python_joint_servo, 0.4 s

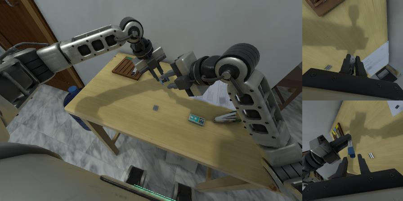R joints 40 12 -43 117 -135 85 87, 423 61 129, 33 64 -69, -23 -66 -72, 31. L joints 65 41 -66 96 -98 73 88, 501 108 71, 16 -43 -89, 58 -68 44, 16. Torso joints 305. Base. Head 18 52. Camera 111 23 420, 58 18 -79, 30 -95 0
right.servo_j([0.699, 0.214, -0.743, 2.041, -2.355, 1.490, 1.519])
right.gripper.move(0.031)
left.servo_j([1.140, 0.713, -1.145, 1.675, -1.717, 1.279, 1.528])
left.gripper.move(0.016)
torso.move(0.305)
base.move(0.000, 0.000, 0.000)
head.move(0.306, 0.913)

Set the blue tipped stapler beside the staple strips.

right.servo_j([0.697, 0.212, -0.747, 2.036, -2.358, 1.483, 1.515])
left.servo_j([1.138, 0.715, -1.144, 1.679, -1.716, 1.279, 1.526])
left.gripper.move(0.011)
